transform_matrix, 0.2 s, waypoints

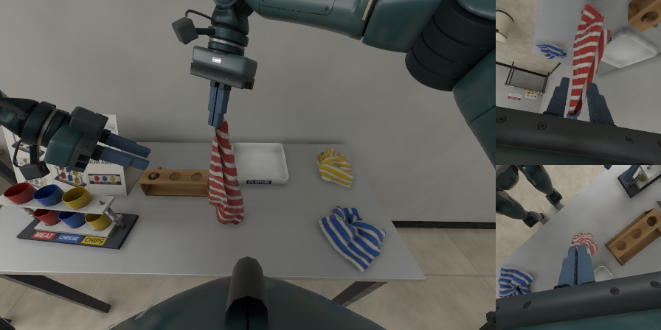R 454 65 386, -27 22 -94, 49 87 7, 2. L 395 211 336, 23 -72 -66, 96 29 1, 28. Base. Head 0 43. Camera 112 0 578, 73 0 -68, 0 -100 0
right matrix: -0.831 0.487 -0.270 0.454 0.438 0.871 0.224 0.065 0.344 0.068 -0.937 0.386; gripper: 0.002
left matrix: -0.185 0.956 0.227 0.395 0.633 0.292 -0.717 0.211 -0.752 0.011 -0.659 0.336; gripper: 0.028
base: 0.000 0.000 0.000
head: -0.001 0.750

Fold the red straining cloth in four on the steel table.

right matrix: -0.836 0.488 -0.252 0.454 0.429 0.867 0.254 0.045 0.343 0.104 -0.934 0.362; gripper: 0.004
left matrix: -0.175 0.969 0.174 0.396 0.716 0.246 -0.654 0.208 -0.676 0.010 -0.737 0.323
